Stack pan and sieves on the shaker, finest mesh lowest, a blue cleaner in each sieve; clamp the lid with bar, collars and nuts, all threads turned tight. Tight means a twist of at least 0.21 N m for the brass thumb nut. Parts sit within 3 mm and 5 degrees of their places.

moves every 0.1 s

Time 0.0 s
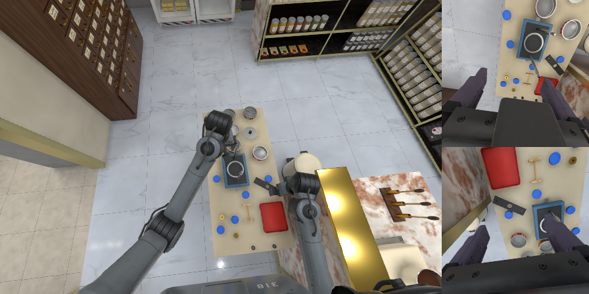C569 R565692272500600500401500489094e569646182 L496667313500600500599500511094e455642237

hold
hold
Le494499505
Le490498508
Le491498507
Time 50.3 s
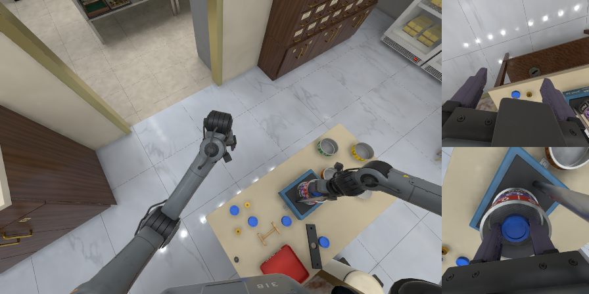C568 R612695278500600500598500480046e650575238 L502663318500600500599500511094e458638246

hold
hold
R499500500500500500510
hold
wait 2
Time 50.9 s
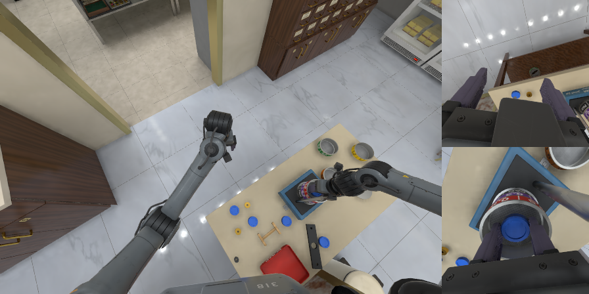C568 R612695278500600500598500480053e650575238 L502663318500600500599500511094e458638245

hold
hold
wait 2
R500494500
R500487500
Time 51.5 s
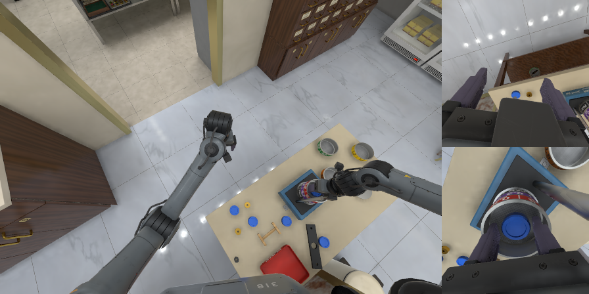C568 R611693278500600500598500480056e650574238 L502663318500600500599500511094e458638245

R501481501
R499479502500500500463
R494481509500502500500
R488485519500504500500
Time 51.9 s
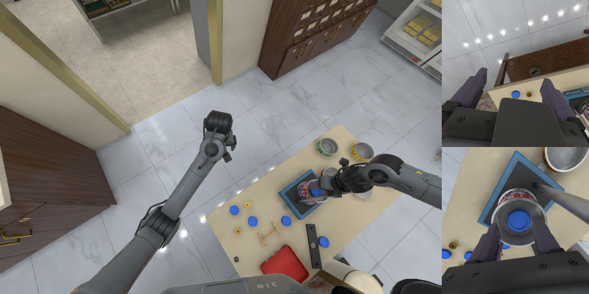C568 R610684281500600500598500478048e651571236 L502663318500600500599500511094e458638246

R486490529500506500500
R490496535500509500500e492513524
R500502537499511500500
R511508538500512500500
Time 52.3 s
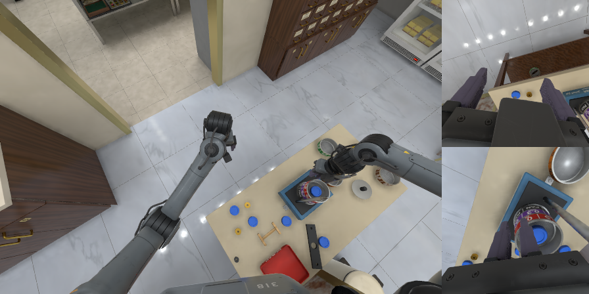C568 R608684297500600500593500464019e648577245 L502664318500600500599500511094e458638245

R525515535500514500500
R537520531500516500500
R545525522500516500500
R549527511501515499500
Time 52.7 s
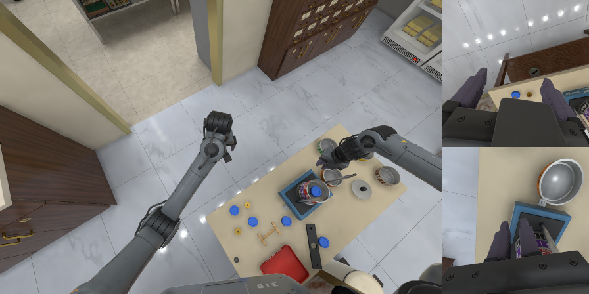C568 R625693309499600499582500443019e644582251 L502664318500600500599500511094e458638245

R551529497501514499500
R551530486500514500500
R549528475500514500500
R545524469501514499500
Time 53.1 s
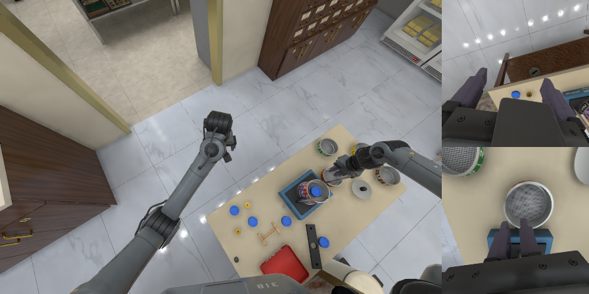C568 R646706301499600499568500426019e645585249 L502664318500600500599500511094e458638245

R538519468501513499500
R528515471500511500500
R517512481500508500500
R508510490
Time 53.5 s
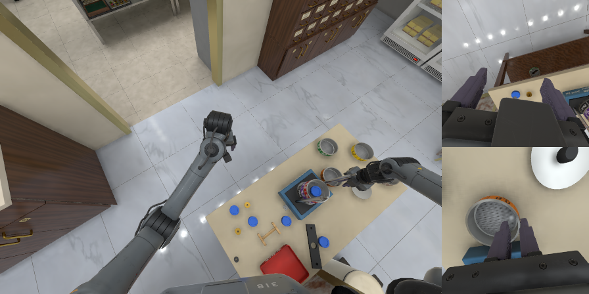C568 R658713291500600500556500417019e646585244 L502664318500600500599500511094e458638245

R502506496500501500500
hold
hold
R500506500500500499500
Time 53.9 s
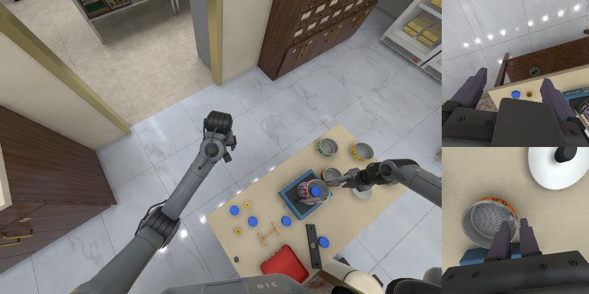C568 R658714290500600500556500417019e646586244 L502664318500600500599500511094e458638245

R500513499
R499517499
R499518500500500500481
R500514500
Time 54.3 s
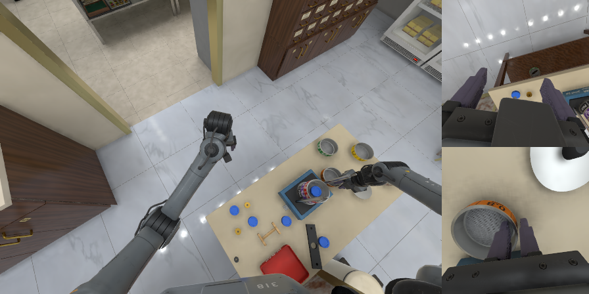C568 R658721290500600500556500417019e644592246 L502664318500600500599500511094e458638245

R500508500
hold
hold
hold
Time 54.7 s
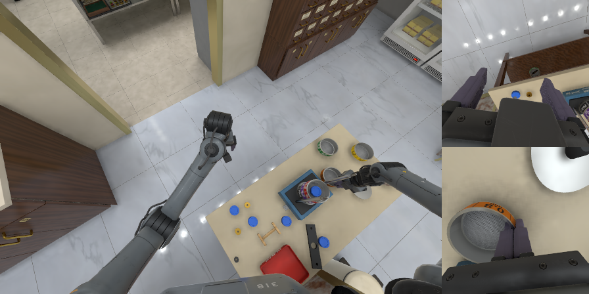C568 R658723290500600500556500417005e643593247 L502664318500600500599500511094e458638245

hold
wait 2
R500495500
R500487499
R502476498
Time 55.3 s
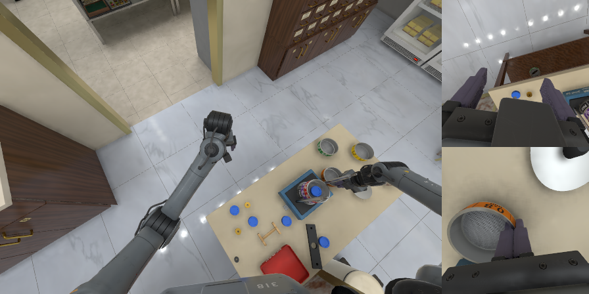C568 R658720290501600500556500417005e644591246 L502664318500600500599500511094e458638245

R503466494
R503457483
R501453472500501501500
R496454465
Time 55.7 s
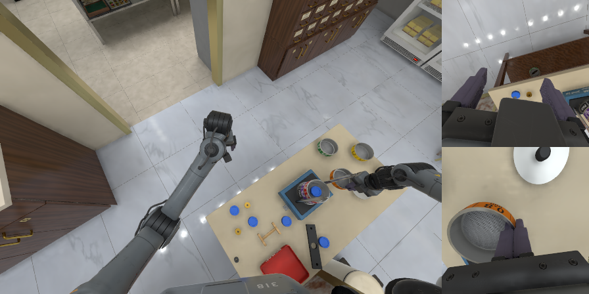C568 R659702282501600500555500417005e651574236 L502664318500600500599500511094e458638245

R489457461500499501500
R479461461e503456467
R472465464500499501500e499463470
R465473471500498501500e497472477
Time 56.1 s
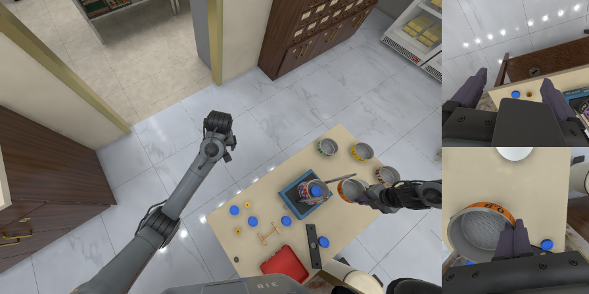C568 R650684266500600500556500417005e652554221 L502664318500600500599500511094e458638245

R460480479499498500500e498481484
R456487489500498500500
R455493499
R458499509500500501500
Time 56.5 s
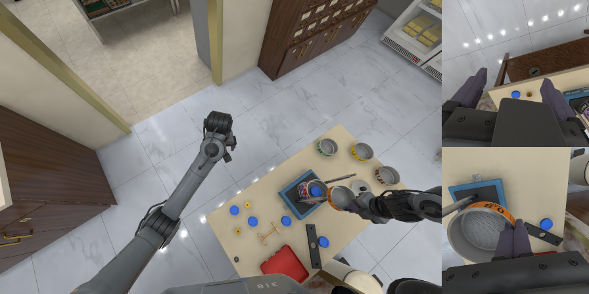C568 R631678260501600500559500419005e652550218 L502664318500600500599500511094e458638245

R464503517499502501500
R474507519500502500500
R484510516500502500500
R493511509
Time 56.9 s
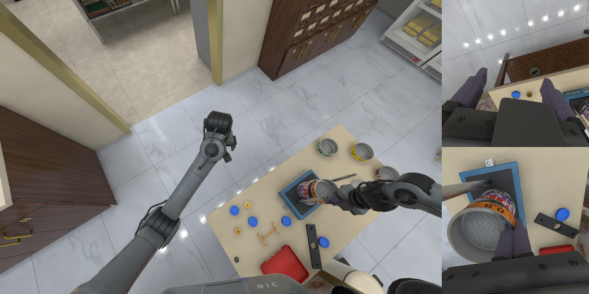C568 R619681267500600500556500417005e653559226 L502664318500600500599500511094e458638245

R498510503
R500506500
R500502500
hold
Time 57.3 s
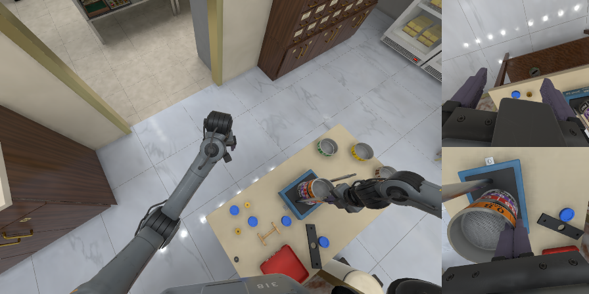C568 R619684268500600500556500417005e652562228 L502664318500600500599500511094e458638245

hold
R500501500501500500500
R500503500
R500504500
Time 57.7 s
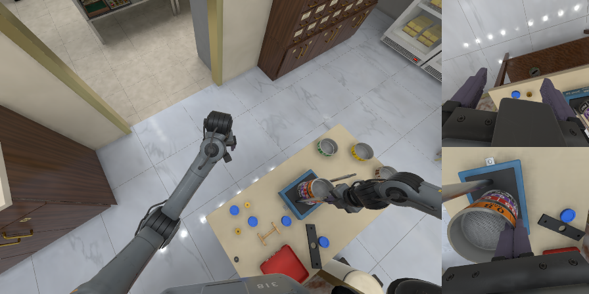C568 R619685268500600500556500417005e652562228 L502664318500600500599500511094e458638245

R501505500
R501506500
R500505500
hold
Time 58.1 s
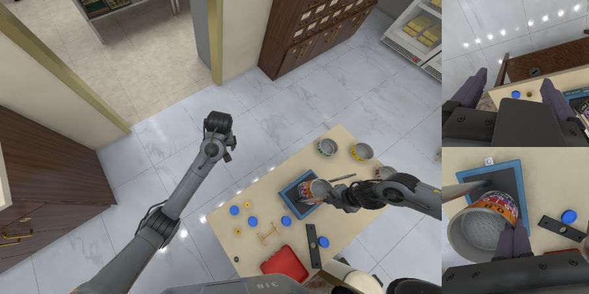C568 R619687268500600500556500417005e652563229 L502664318500600500599500511094e458638245

hold
R500500501
hold
R500500500500500500511
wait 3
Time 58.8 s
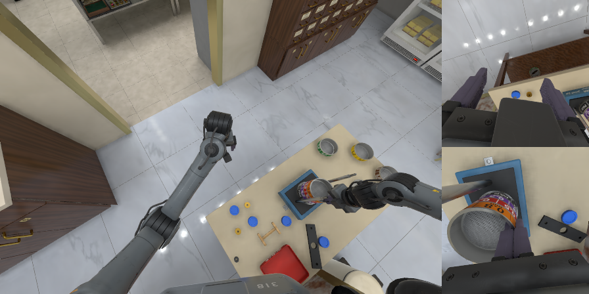C568 R619688268500600500556500417012e652564229 L502664318500600500599500511094e458638245

hold
hold
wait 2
R500494500
R500487500
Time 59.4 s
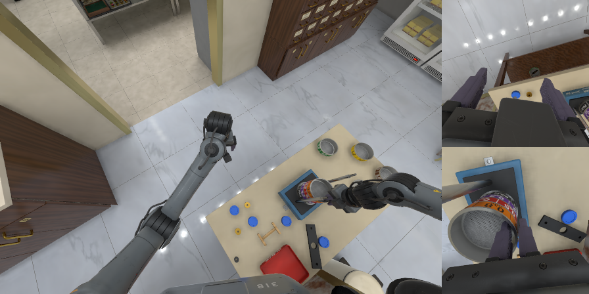C568 R619686268500600500556500417016e652563228 L502664318500600500599500511094e458638245

R500482500
R501480498500501500540
R502482490500502500540
R504487480500504500540
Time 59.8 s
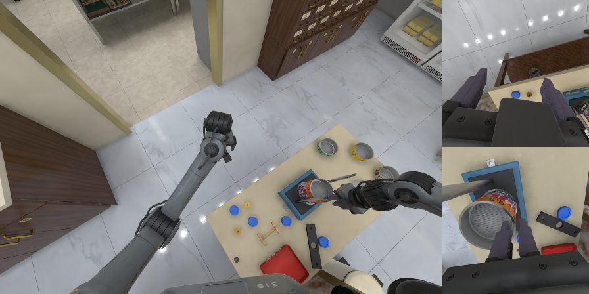C568 R619678266500600501555500416016e652557224 L502664318500600500599500511094e458638245

R507496467500507500540
R509505459500509500540e497481481
R509518455500510500540
R508530456500512501527
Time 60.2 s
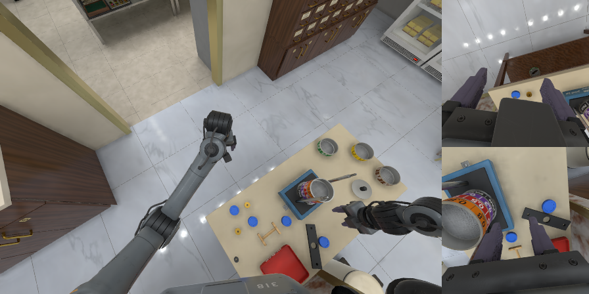C568 R623680249500600500543500410053e651549217 L502664318500600500599500511094e458638245

R507541460500515501500
R505548464500517500500
R503550467500520500500
R502549469500522500500
